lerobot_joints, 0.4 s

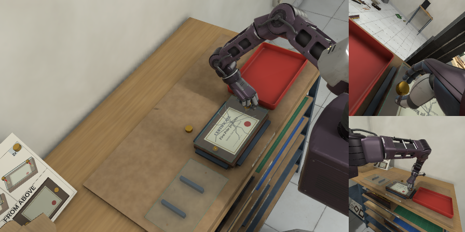R joints 98 32 -144 73 -44 80 22, 435 -255 73, 0 0 -100, -100 9 0, 34, tips 12 16 105, 19 63 105, 6 63 105, -8 34 55, -18 33 50. Torso joints 755. Base. Camera 11 494 1089, 47 -43 -77, -79 -59 -15
{"j1.pos": 98.0, "j2.pos": 32.4, "j3.pos": -143.6, "j4.pos": 72.5, "j5.pos": -44.3, "j6.pos": 80.3, "j7.pos": 22.4, "grip.pos": 43, "thumb_x.pos": 12.5, "thumb_y.pos": 15.8, "thumb_z.pos": 104.7, "index_x.pos": 19.4, "index_y.pos": 62.5, "index_z.pos": 105.1, "middle_x.pos": 5.6, "middle_y.pos": 62.8, "middle_z.pos": 105.4, "ring_x.pos": -7.9, "ring_y.pos": 33.6, "ring_z.pos": 55.5, "little_x.pos": -17.9, "little_y.pos": 32.9, "little_z.pos": 50.0, "t1.pos": 755.0, "forward.pos": 0.0, "left.pos": 0.0, "turn_left.pos": 0.0}

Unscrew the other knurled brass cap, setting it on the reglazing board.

{"j1.pos": 99.2, "j2.pos": 46.5, "j3.pos": -142.1, "j4.pos": 77.9, "j5.pos": -28.5, "j6.pos": 63.0, "j7.pos": 54.1, "grip.pos": 42, "thumb_x.pos": 12.3, "thumb_y.pos": 15.8, "thumb_z.pos": 104.4, "index_x.pos": 19.4, "index_y.pos": 62.6, "index_z.pos": 105.1, "middle_x.pos": 5.7, "middle_y.pos": 62.5, "middle_z.pos": 105.1, "ring_x.pos": -8.0, "ring_y.pos": 33.8, "ring_z.pos": 55.3, "little_x.pos": -17.8, "little_y.pos": 33.0, "little_z.pos": 50.0, "t1.pos": 754.7, "forward.pos": 0.0, "left.pos": 0.0, "turn_left.pos": 0.0}
